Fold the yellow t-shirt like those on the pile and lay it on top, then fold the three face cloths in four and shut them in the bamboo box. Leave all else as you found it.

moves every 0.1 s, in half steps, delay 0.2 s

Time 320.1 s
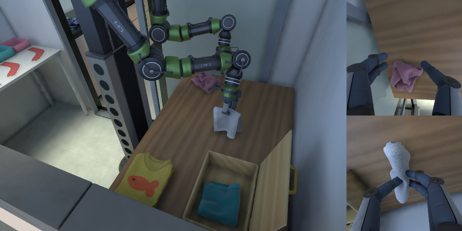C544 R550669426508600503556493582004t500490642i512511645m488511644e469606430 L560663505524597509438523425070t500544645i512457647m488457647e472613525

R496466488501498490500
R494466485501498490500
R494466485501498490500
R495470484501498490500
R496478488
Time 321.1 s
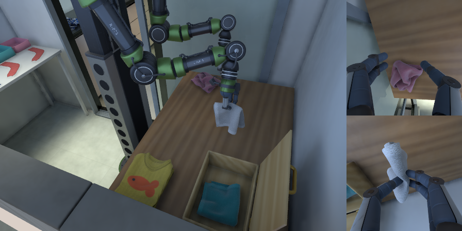C544 R549657423518598506554485583004t500490642i512511645m488512645e463609428 L560663505524597509438523425070t500544645i512457647m488457647e472613525

hold
R499496497
R498482489497498497500
R497468478496498494500
R495460471496498492500
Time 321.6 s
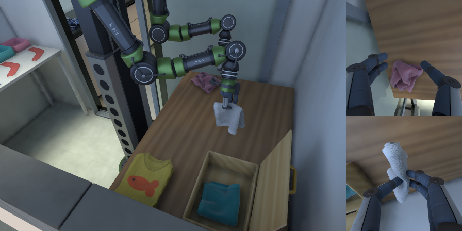C544 R549657422518598506554485583004t500490642i512511645m488512645e463609428 L560663505524597509438523425070t500544645i512457647m488457647e472613525

R493458466496498492500
R492458461496496492500
R491458457494496492500
R490460454494496492500
R491462453494498492500
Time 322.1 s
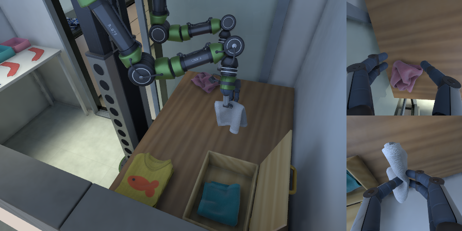C544 R548649416523597504551485584004t500490642i512511645m488512645e460610427 L560663505524597509438523425070t500544645i512457647m488457647e472613525

R489466450494498492500
R488468449494498492500
R486472447494496492500
R487474445494496492500
R486478442494496492500
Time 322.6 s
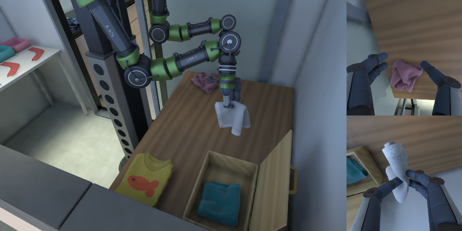C544 R547642407528596501549485586004t500490642i512511645m488512645e457611425 L560663505524597509438523425070t500544645i512457647m488457647e472613525

R486482440
R485484438494498498500
R484486434493496502500
R484488429492496504500
R481488424494496504500
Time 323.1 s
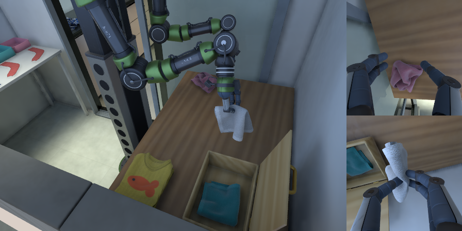C544 R545638396531595499547486587004t500490642i512511645m488512645e455611423 L560663505524597509438523425070t500544645i512457647m488457647e472613525

R479490419494496506500
R478490415494496506500
R477492412494494506500
R478492410494494506500
R476494409494496506500
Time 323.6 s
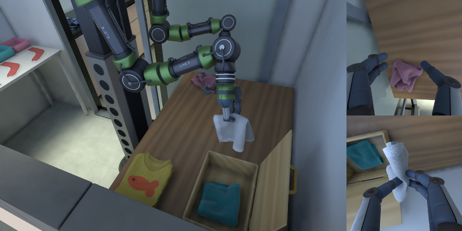C544 R541636381528596496544491589004t500490642i512511645m488511645e455611419 L560663505524597509438523425070t500544645i512457647m488457647e472613525

R475494411494496506500
R476496414494496506500
R475498418496496507500
R477500418497496508500
R475502418
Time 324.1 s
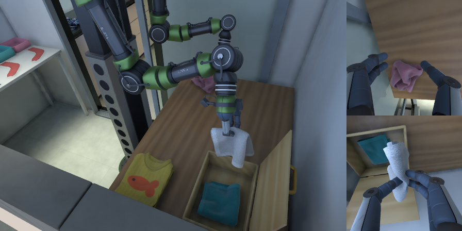C544 R537635363524597494542496591004t500490642i512511645m488511645e457610415 L560663505524597509438523425070t500544645i512457647m488457647e472613525

R475502418500498506500
R473504417499498508500
R474504415499498508500
R474506415499498508500
R472508419502498507500
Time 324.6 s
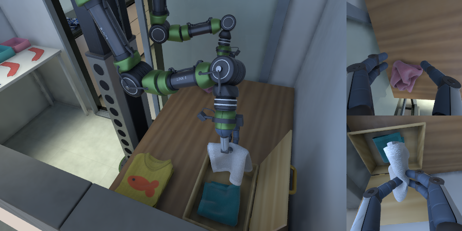C544 R532635347520598494540498591004t500490642i512511645m488511645e459608409 L560663505524597509438523425070t500544645i512457647m488457647e472613525

R475508424502498507500m500485494
R476510433502498507500
R482508441500498506500
R484510453499498508500
R489512463499498508500i500485493
